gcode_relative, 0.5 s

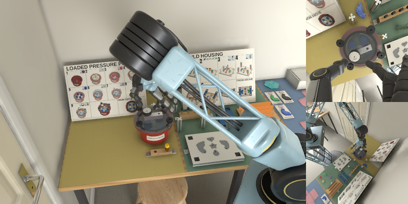R 672 -208 207, -2 0 -100, -97 -24 2, 50, tips 0 -38 176, 30 125 157, 0 36 178, -30 124 157. Camera 137 536 974, 43 -64 -64, -85 -53 -4

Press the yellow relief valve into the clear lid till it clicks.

G91 G1 X-104.0 Y42.2 Z-42.9 A-0.6 B2.3 C29.1 S20.8
M100 (thumb) 0.0 7.9 -1.5
M100 (index) 0.0 -1.2 0.9
M100 (middle) 0.0 -10.4 -2.0
M100 (ring) 0.0 -1.0 1.1
